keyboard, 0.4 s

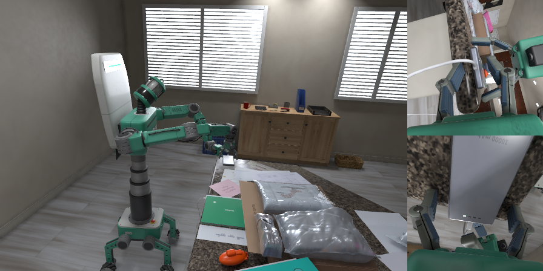R 201 734 1538, 0 100 0, -100 0 7, 105. L 201 733 1592, 56 -1 -83, -1 -100 1, 40. Base. Camera 1655, 1 35 94, 100 -4 0

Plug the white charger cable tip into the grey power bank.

R> a2 r35 s1 L> a24 w14
